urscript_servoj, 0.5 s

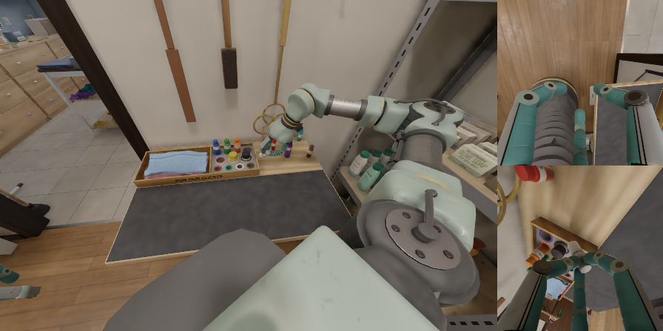R joints 89 82 -90 114 -112 78 44, 454 -402 111, 33 22 -92, -80 58 -15, 12, tips 0 -9 145, 15 7 146, -15 7 146. L joints 126 64 -125 134 -116 89 41, 390 301 145, 18 1 -98, 98 1 18, 48, tips 0 32 147, 27 -16 147, -28 -16 147. Torso joints 269. Base. Head -36 46. Camera 90 -48 545, 56 -40 -72, -58 -81 0
servoj([1.5553, 1.4290, -1.5645, 1.9843, -1.9532, 1.3661, 0.7663]) # right
rq_move(234) # right
set_thumb([0.000, -0.009, 0.145]) # right
set_index([0.015, 0.007, 0.146]) # right
set_middle([-0.015, 0.007, 0.146]) # right
servoj([2.2030, 1.1116, -2.1761, 2.3344, -2.0224, 1.5486, 0.7172]) # left
rq_move(169) # left
set_thumb([0.000, 0.032, 0.147]) # left
set_index([0.027, -0.016, 0.147]) # left
set_middle([-0.028, -0.016, 0.147]) # left
set_torso([0.269])
set_base([0.000, 0.000, 0.0000])
set_head([-0.6209, 0.8001])

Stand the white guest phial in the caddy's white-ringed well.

servoj([1.5449, 1.3203, -1.5376, 1.9010, -1.9177, 1.4539, 1.0862]) # right
rq_move(255) # right
set_thumb([0.000, -0.006, 0.144]) # right
set_index([0.002, 0.004, 0.140]) # right
set_middle([-0.002, 0.004, 0.140]) # right
set_middle([-0.027, -0.016, 0.147]) # left
set_base([0.000, 0.000, 0.0006])
